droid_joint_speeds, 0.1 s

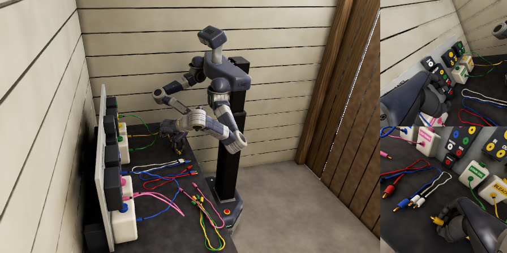R joints -9 63 -113 104 18 -87 120, 287 125 15, 1 16 -99, 98 20 4, 13, tips 15 33 124, 24 62 125, 7 60 125, -10 40 66, -21 38 60. L joints 86 73 -45 80 111 -98 -37, 409 428 334, 13 -33 -94, -76 58 -31, 23, tips 15 -28 124, 24 -66 125, 6 -66 125, -9 -40 66, -21 -39 59. Torso joints 600. Base. Camera 580 1482 1014, -22 -83 -51, -97 25 2

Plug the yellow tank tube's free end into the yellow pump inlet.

[0.00, 0.00, 0.00, 0.00, 0.00, 0.00, 0.00, 1.00, 0.000, -0.047, 0.001, 0.000, 0.000, 0.000, 0.000, -0.018, -0.001, 0.000, 0.000, 0.000, 0.000, 0.000, 0.000, 0.00, 0.00, 0.00, 0.00, 0.00, 0.00, 0.00, 0.76, 0.000, 0.000, 0.000, 0.000, 0.000, 0.000, 0.000, 0.000, 0.000, 0.000, 0.000, 0.000, 0.000, 0.000, 0.000, 0.000, 0.000, 0.000, 0.00]
